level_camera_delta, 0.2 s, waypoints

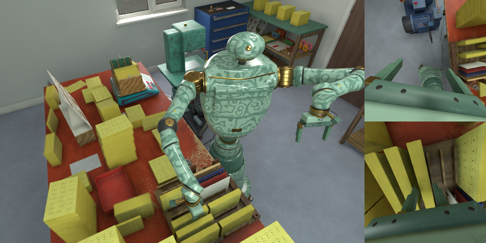R 5 1001 460, 0 100 0, -44 0 90, 38. L 538 744 666, 1 97 -24, -100 0 -7, 110. Base. Camera 1156, -3 68 73, 100 4 0

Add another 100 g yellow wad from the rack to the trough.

R500526500499499500500 L500500500 B500500500
